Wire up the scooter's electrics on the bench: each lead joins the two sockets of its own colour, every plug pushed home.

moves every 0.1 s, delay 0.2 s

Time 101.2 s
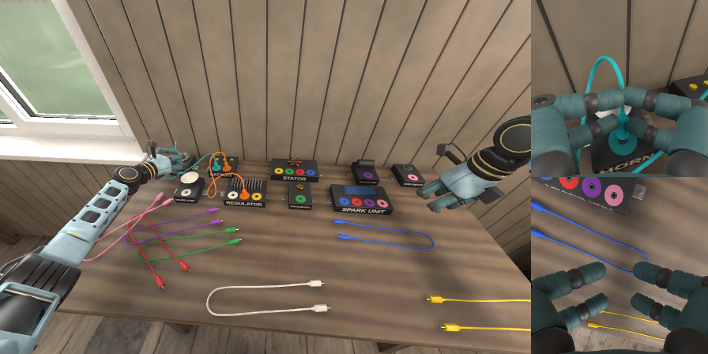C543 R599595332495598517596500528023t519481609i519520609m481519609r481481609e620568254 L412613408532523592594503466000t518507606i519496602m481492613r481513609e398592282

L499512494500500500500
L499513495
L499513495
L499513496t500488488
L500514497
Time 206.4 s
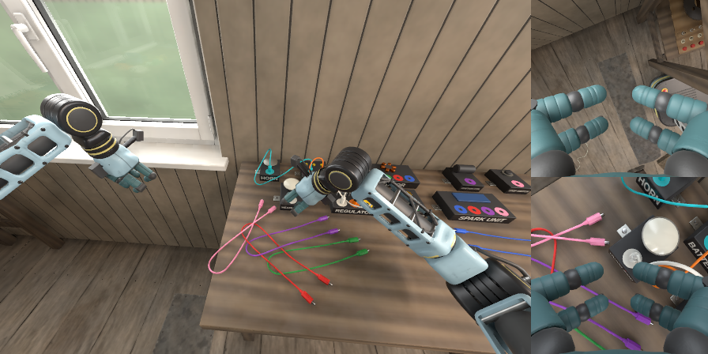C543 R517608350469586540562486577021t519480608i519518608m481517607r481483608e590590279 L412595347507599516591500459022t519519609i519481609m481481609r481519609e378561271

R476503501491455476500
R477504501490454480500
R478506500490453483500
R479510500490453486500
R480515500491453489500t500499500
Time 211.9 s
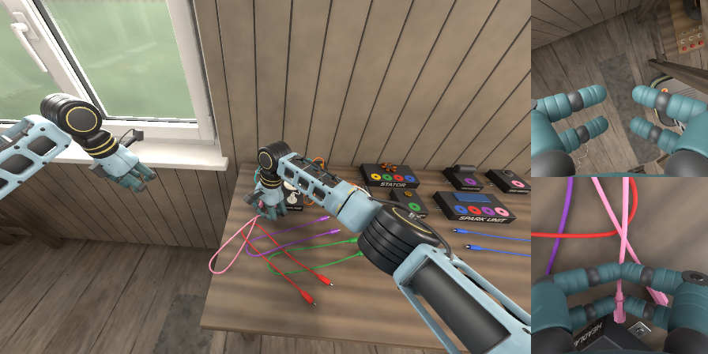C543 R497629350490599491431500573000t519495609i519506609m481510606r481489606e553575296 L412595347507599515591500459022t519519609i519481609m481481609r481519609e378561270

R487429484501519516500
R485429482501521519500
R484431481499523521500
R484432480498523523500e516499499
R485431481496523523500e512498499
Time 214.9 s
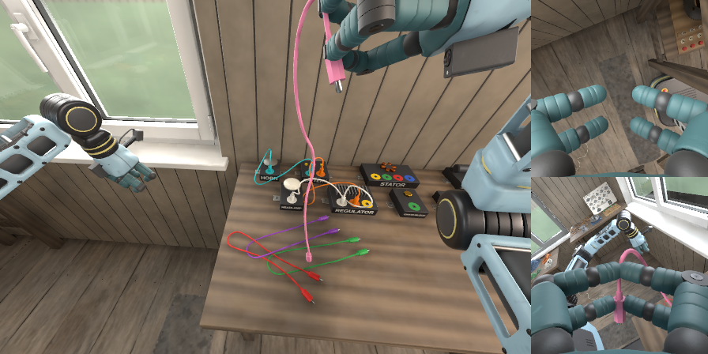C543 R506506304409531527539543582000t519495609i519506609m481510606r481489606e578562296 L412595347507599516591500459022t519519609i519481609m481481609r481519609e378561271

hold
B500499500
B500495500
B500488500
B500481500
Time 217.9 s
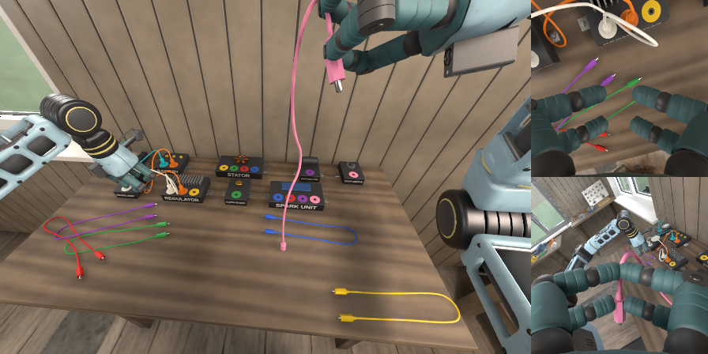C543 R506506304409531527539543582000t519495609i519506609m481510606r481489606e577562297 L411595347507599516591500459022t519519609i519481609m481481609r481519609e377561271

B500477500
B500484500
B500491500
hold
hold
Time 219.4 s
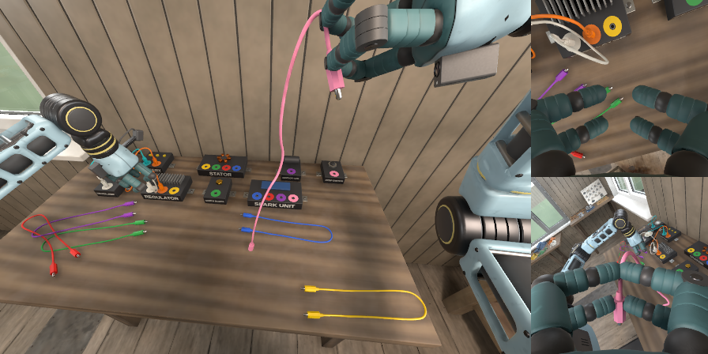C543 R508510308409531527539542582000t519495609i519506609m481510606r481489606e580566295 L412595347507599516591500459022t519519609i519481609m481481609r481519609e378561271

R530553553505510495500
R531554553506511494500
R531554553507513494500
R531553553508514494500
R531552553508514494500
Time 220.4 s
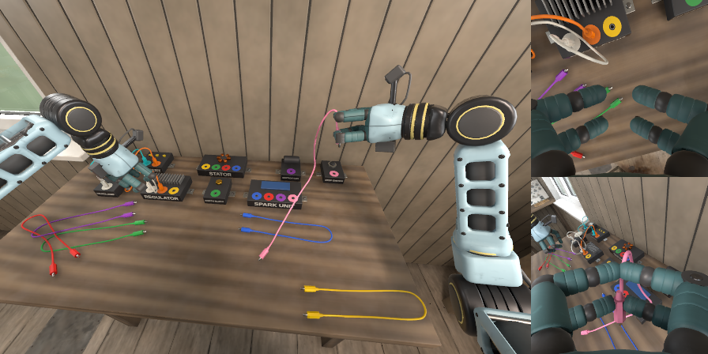C543 R533554354426534558566522572000t519495609i519506609m481510606r481489606e589595276 L412595347507599516591500459022t519519609i519481609m481481609r481519609e378561271

R530553552511514497500
R530554552510513498500
R529557550510512498500
R528560547509511498500
R524560541508509498500
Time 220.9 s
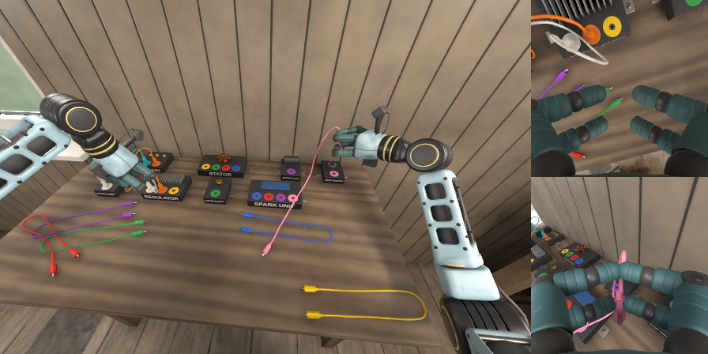C543 R546577377440526576580509560000t519495609i519506609m481510606r481489606e586602270 L412595347507599516591500459022t519519609i519481609m481481609r481519609e378561271

R519556534506507498500
R514544524504504499500
R509531516
R505517509
hold
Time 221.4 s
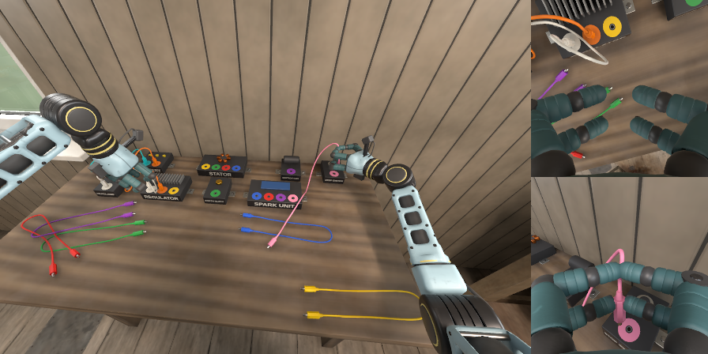C543 R556602395450520584586500551000t519495609i519506609m481510606r481489606e579604273 L412595347507599516591500459022t519519609i519481609m481481609r481519609e378561271

R501500500500501500500
R500499499
hold
hold
hold
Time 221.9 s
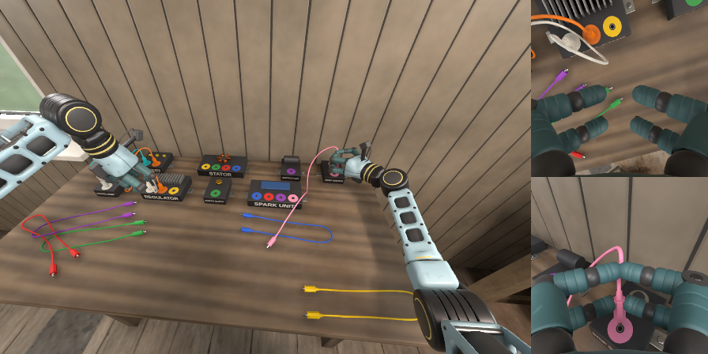C543 R557607397451519585586500550000t519495609i519506609m481510606r481489606e578603274 L412595347507599516591500459022t519519609i519481609m481481609r481519609e378561271

hold
R500498499
hold
hold
hold
R500503499
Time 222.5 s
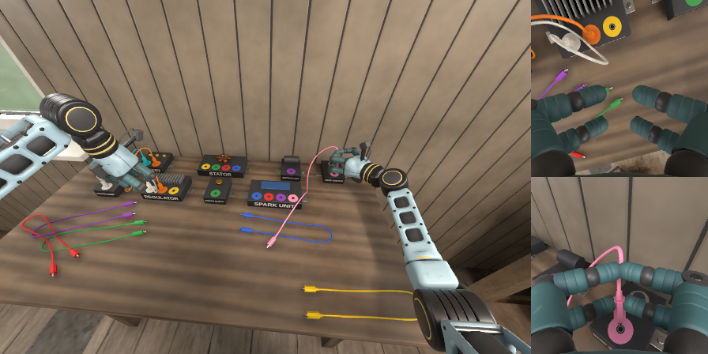C543 R557606397451519585587500550000t519495609i519506609m481510606r481489606e578603274 L412595347507599516591500459022t519519609i519481609m481481609r481519609e378561271

R500507500501500500500
R500510500
R501511501501500501500
R501510500501500501500
R500509500
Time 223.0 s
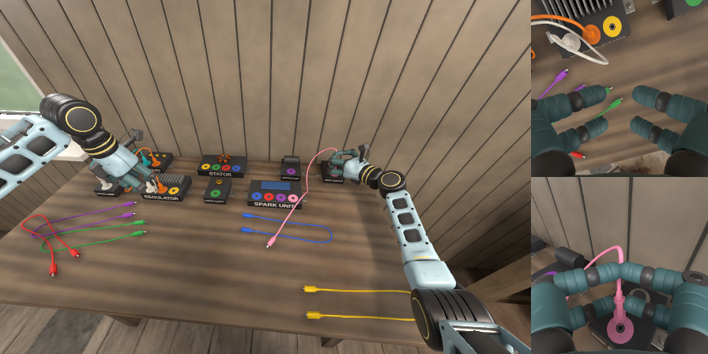C543 R557609398451518585587500550000t519495609i519506609m481510606r481489606e577604275 L412595347507599516591500459022t519519609i519481609m481481609r481519609e378561271

R500507500
R500506500
R500505500
R500504500
R501504499r500521480
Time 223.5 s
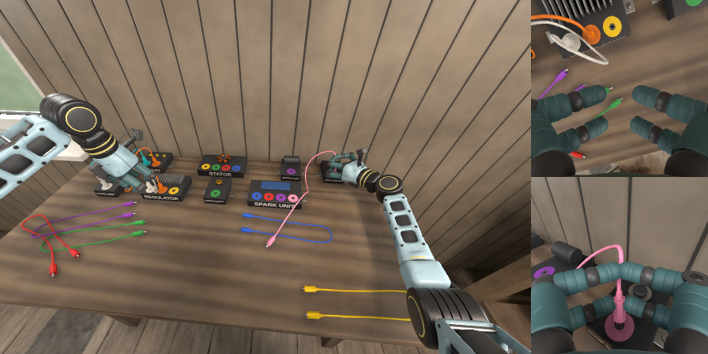C543 R557613398450517585586500550000t519495609i519506609m481510606r481489606e575604275 L412595347507599516591500459022t519519609i519481609m481481609r481519609e378561271

R502505497
R503506495
R504508494
R504510493
R505512493
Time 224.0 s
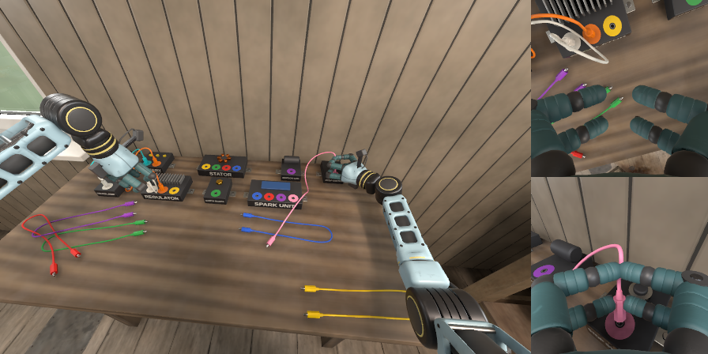C543 R557613398451517585587500550000t519495609i519506609m481511607r481489607e575604276 L412595347507599516591500459022t519519609i519481609m481481609r481519609e378561271

R505514493
R504515495
R503514496
R502514497
hold
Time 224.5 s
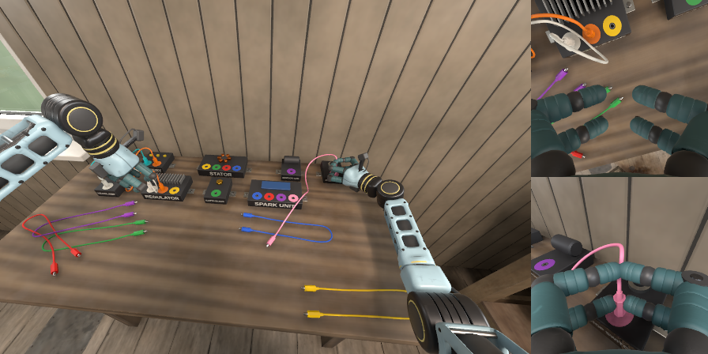C543 R558615397451517585587500550000t519495609i519506610m481510607r481489607e576605274 L412595347507598516591500459022t519519609i519481609m481481609r481519609e378561272

hold
hold
hold
Rm500481481
Rm500480480
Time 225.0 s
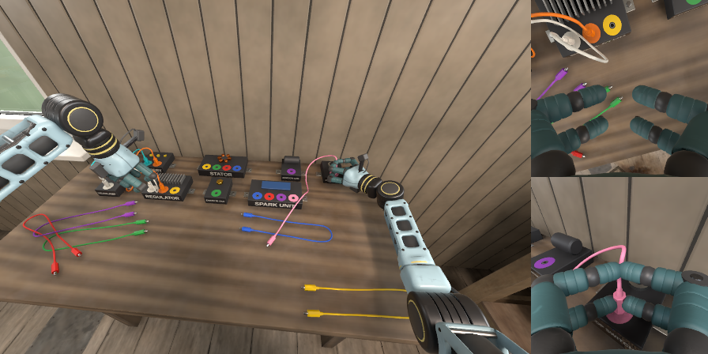C543 R559616397451517585587500550000t519495609i519506610m481510606r481490606e576605275 L412595348507598516591500459022t519519609i519481609m481481609r481519609e379561273

R501511499t500516484i500477473m500481481r500519481 L504500501
R501506499501500500500t500508490i500485483m500488489r500513489 L511501500
R500502499t500494498i500502495m500500499r500500499 L522503498
R500499499t500486500i500512499m500509502r500492502 L538506495499501501500
R500498499t500485501i500514500m500510503r500490503 L553509492498502501500
R500496499t500488502i500513502m500510504r500490503 L567511488498503501500
R500495498t500496501i500506501m500505502r500494502 L575512486497504501500
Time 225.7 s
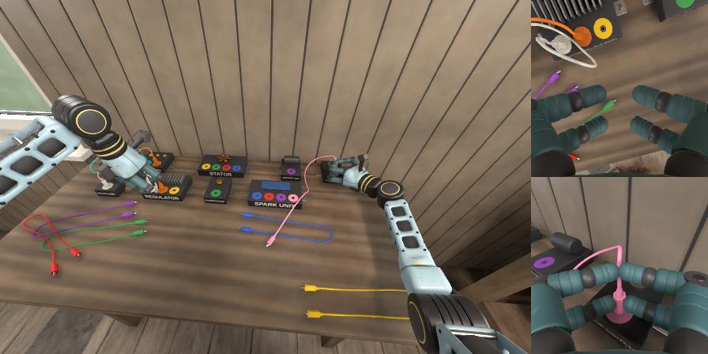C543 R558616396451518585587499550002t519490607i519508607m481512606r481488606e576606274 L418596347507599515591500459022t519519609i519481609m481481609r481519609e379562274

R501496496m500501501r500499501 L579512484497505502500
R503498494t500502500m500499500r500501500 L581513485497505502500e542513541
R505498491 L581514486496505502500
R507495486t500501500 L581514486496506502500
R510486481 L580514485496506501500e554502535
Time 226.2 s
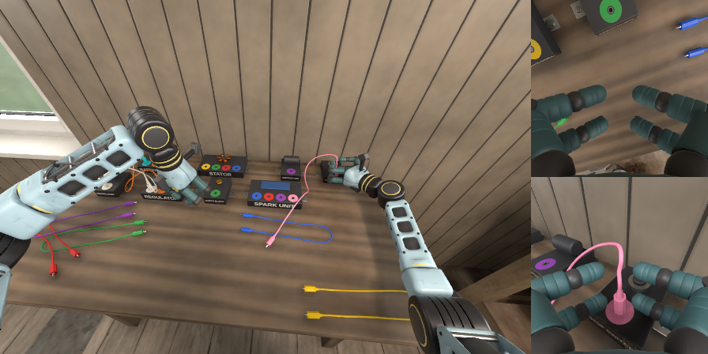C543 R558615395451517586587499550023t519480609i519520609m481520609r481480609e576606272 L449602341504599511589501454022t519519609i519481609m481481609r481519609e391569287

R512474477499500499500 L579515485497505501500e557499531
R514458474494500496500 L577521485497505501500e559502525
R515449471487500493500 L572529487498504501500e559508518
R516449469478501491500 L561536489499503500500
R518457467472502489500 L548539491499502499500
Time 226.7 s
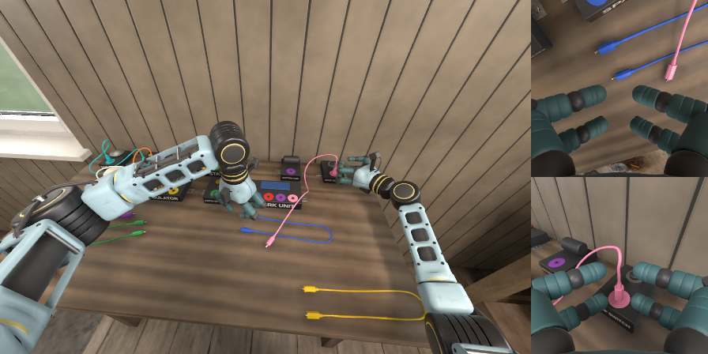C543 R562607388451519585587499550022t519481609i519520609m481519609r481480609e582608265 L483609336502600504585501447022t519519609i519481609m481481609r481519609e414571302

R522470464467504487500 L532534494
R525482461465505485500 L519525496
R528493457464506485500 L508513498
R530499455463507485500
R531503453464507484500
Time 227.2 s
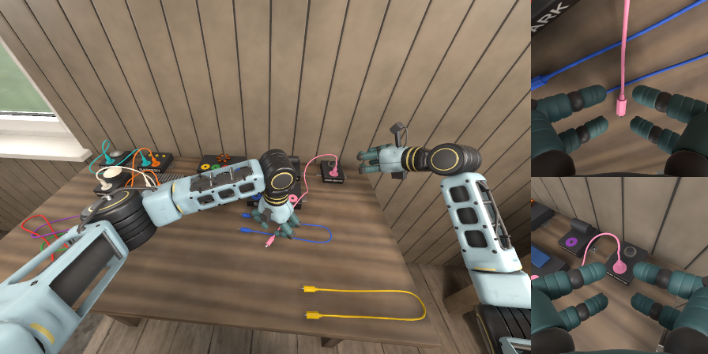C543 R571592373461558571589503546022t519481609i519520609m481519609r481480609e597596267 L503623332501600502583500445022t519519609i519481609m481481609r481519609e431576305

R531504451465508484500
R532504448467508484500e520468500
R534503446471508486500e528464488 L499500499
R535502446479507490500e535463472
R532501449487505495500e534467462
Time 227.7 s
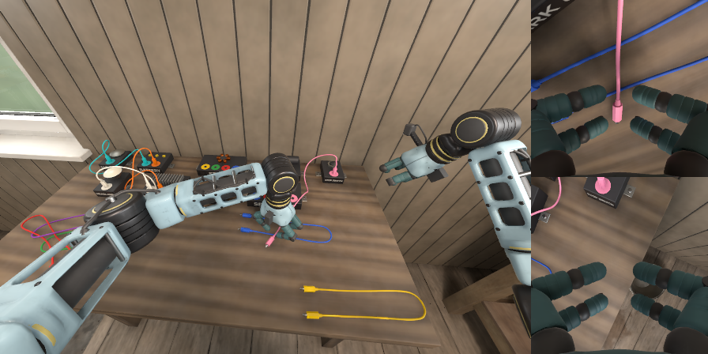C543 R585594353485592535594503534022t519481609i519520609m481519609r481480609e605584269 L504624332502600502583500445022t519519609i519481609m481481609r481519609e432577305

R525500459e526476464
R516500471e516485473
R508500485
R502500494499500500500
R500499498
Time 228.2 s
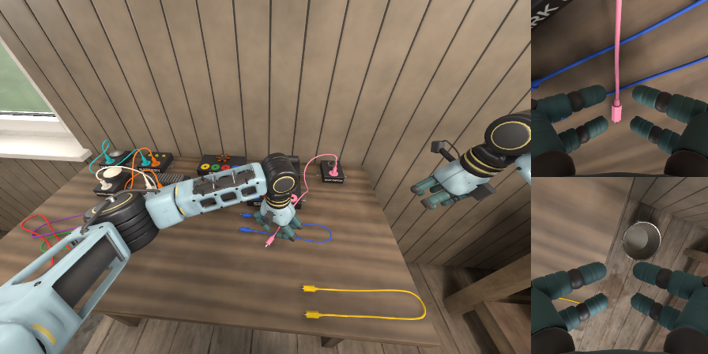C543 R597595333495598518596499527022t519481609i519520609m481519609r481480609e618571256 L504624332502600502583500445022t519519609i519481609m481481609r481519609e431577305

hold
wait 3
R498500499
L498499500
hold
hold
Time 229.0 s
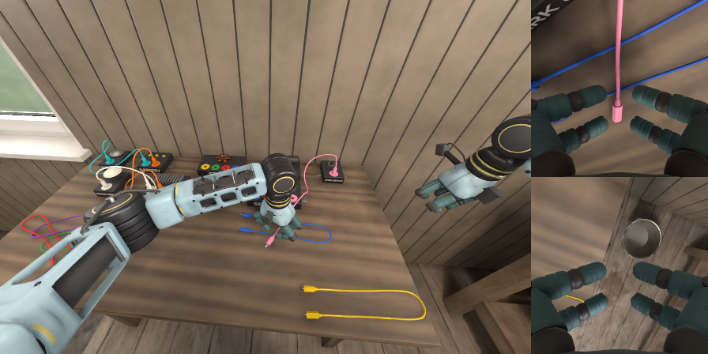C543 R598595332495598517596500527022t519481609i519520609m481519609r481480609e619570254 L504625332502600502583500445022t519519609i519481609m481481609r481519609e431577305

hold
L498503498502501499500
L498507497504501498500
L497512496506502496500
L497516496507502495500
L496519497506502496500
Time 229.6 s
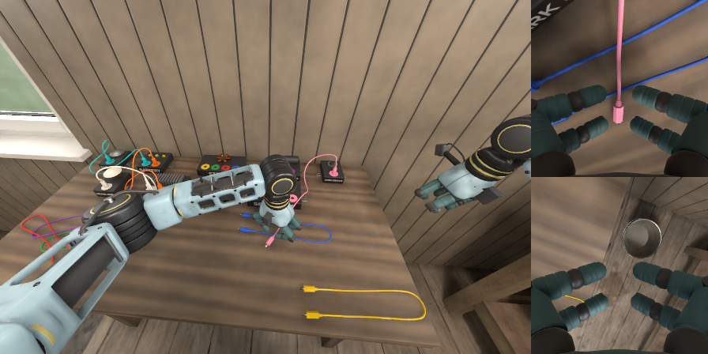C543 R598595332495598517596500527022t519481609i519520609m481519609r481480609e619570254 L504625332503600504583500444022t519519609i519481609m481481609r481519609e430578304

L497519498504501497500
L498515499
L499511499
hold
hold
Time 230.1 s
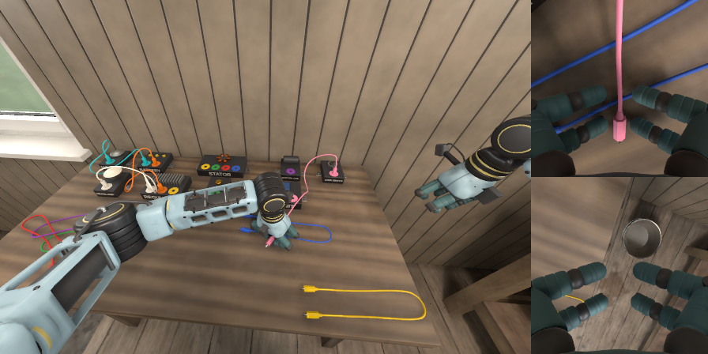C543 R598595332495598517596500527022t519481609i519520609m481519609r481480609e619570254 L503633332508599512582500442022t519519609i519481609m481481609r481518609e426581302

Lr500501502
Lm500500502
Lm500500503r500502503
hold
Lt500495500i500505500m500503502r500497502
Lm500503502
Lm500503502
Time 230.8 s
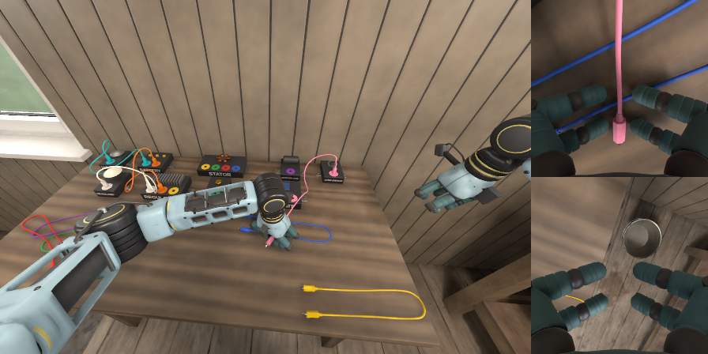C543 R598595332495598517596500527022t519481609i519520609m481519609r481480609e619570255 L503633332508599511582500442022t519519609i519481609m481482607r481519607e426582302

Lt500495500i500505500m500503502r500497502
Lt500495500i500505500m500503502r500497502
Lm500503502r500497502
Lt500495500i500505500m500498502r500502502
Lt500495500i500505500
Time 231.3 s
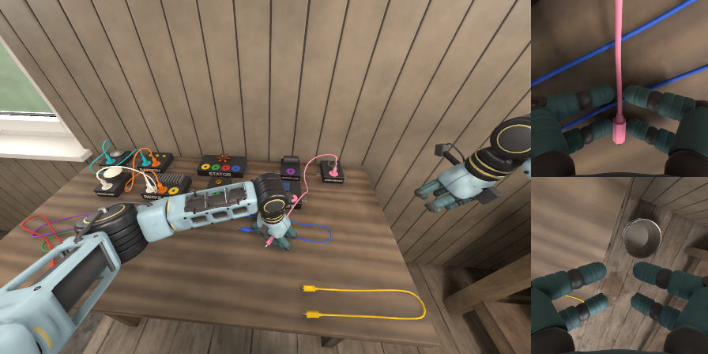C543 R598595332495598517596500527022t519481609i519520609m481519609r481480609e619570255 L503633332508599511582500442006t519510609i519488609m481486607r481514607e426582302

hold
Lt500497500i500503500
Lt500493494i500511492m500508497r500492497
Lt500487487i500519481m500517488r500483488
Lt500483482i500524472m500522480r500478480
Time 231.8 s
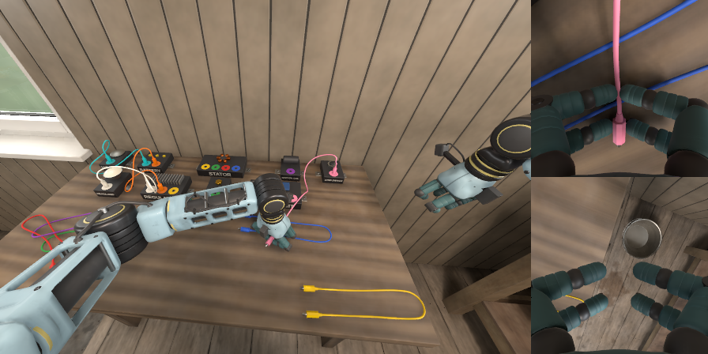C543 R598595332495598517596500527022t519481609i519520609m481519609r481480609e619570255 L503633332508599511582500442001t519507610i519490610m481486606r481513606e426582302

Li500523474m500521481r500479481
R499499499 Lt500486487i500521478
Li500520479m500520482r500480482
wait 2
L499494499
L499485499501501500500
L499470499504501497500
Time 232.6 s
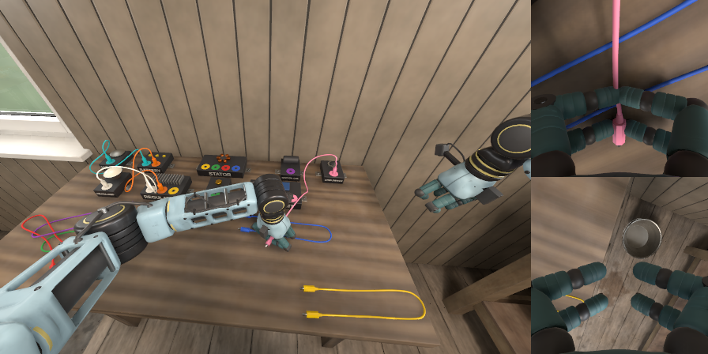C543 R598595332495598517596500527022t519481609i519520609m481519609r481480609e619570254 L503634332508599511582500442000t519504607i519494606m481489605r481511605e426582302

L500457500507502493500t500488490i500518483m500518485r500482485e488484504
L503447504515504486500t500490493i500515488m500515489r500485489
L507442511523506478500t500492495i500512491m500512492r500488492
L511446519529507473500t500491493i500515488m500515489r500486489
L515453526533507470500t500489490i500517484m500517486r500483486
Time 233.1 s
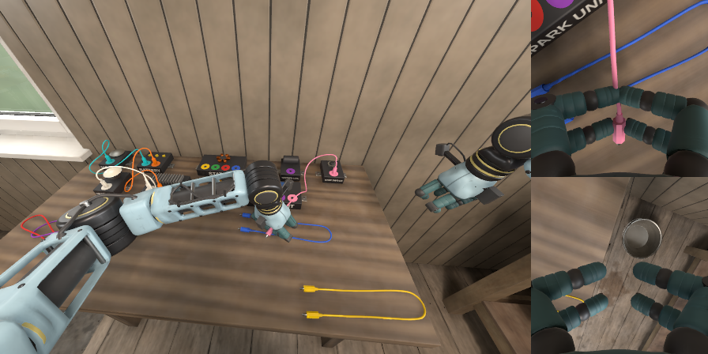C543 R598595332495598517596500527022t519481609i519520609m481519609r481480609e619570254 L504618333518596523580499440000t519505607i519494607m481488607r481511607e422577303

L518463532535506469500t500487488i500519481m500519483r500481483
L520472536536506469500t500486486i500520478m500521480r500479480
L521483540536505469500t500485486i500521477m500521479r500479479e488530478
L522493541535504470500
L521507540530503474500
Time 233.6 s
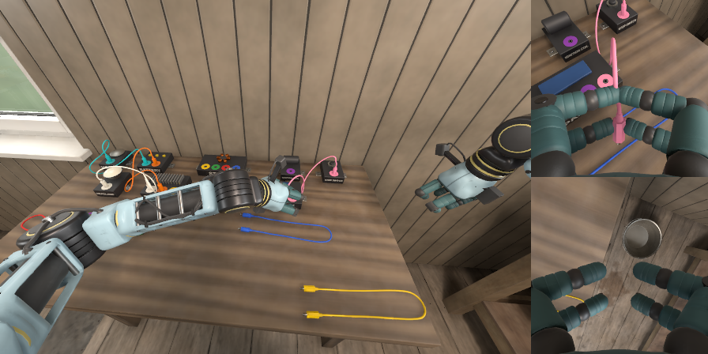C543 R598595332495598517596500527022t519481609i519520609m481519609r481480609e619570254 L513600347557558558573498431000t519505607i519494607m481489607r481511607e409580297

L519519535523502480500
L514525527514501488500
L510524518507500494500
L505516510
hold
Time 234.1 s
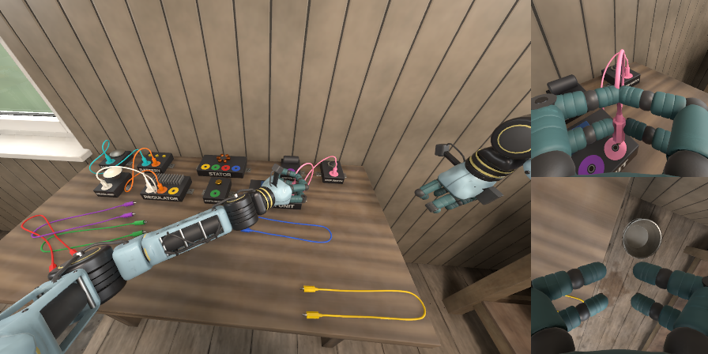C543 R598595332495598517596500527022t519481609i519520609m481519609r481480609e619570254 L521603363571516569570501429000t519504607i519495607m481489607r481511607e415597288

Lt500487487i500520479m500520481r500480481
Lt500489490i500517483m500518485r500483485
Lt500491493i500514488m500514489r500486490
Lt500493495i500511492m500511493r500490493
hold
